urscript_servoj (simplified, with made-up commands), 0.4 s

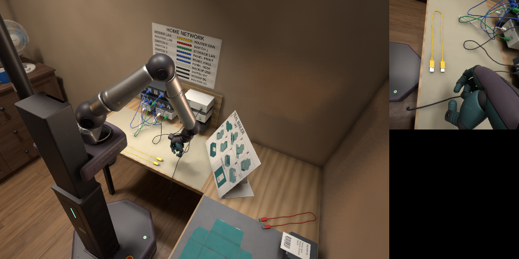R joints 56 53 7 102 19 42 -126, 318 -260 107, -25 -15 -96, 45 85 -25, 7, tips 18 31 106, 18 63 108, 6 44 74, -10 40 66, -22 39 60. Torso joints 782. Base. Camera -411 -650 997, 71 29 -64, 45 -89 9
servoj([0.9840, 0.9254, 0.1175, 1.7821, 0.3248, 0.7371, -2.1916])
rq_move(237)
set_thumb([0.018, 0.031, 0.106])
set_index([0.018, 0.063, 0.108])
set_middle([0.006, 0.044, 0.074])
set_ring([-0.010, 0.040, 0.066])
set_little([-0.022, 0.039, 0.060])
set_torso([0.782])
set_base([0.000, 0.000, 0.0000])

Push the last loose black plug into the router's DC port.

servoj([0.9967, 1.0451, 0.1610, 1.6597, 0.1806, 0.8887, -2.4079])
set_thumb([0.017, 0.031, 0.106])
set_index([0.017, 0.062, 0.108])
set_middle([0.007, 0.044, 0.074])
set_little([-0.021, 0.039, 0.060])
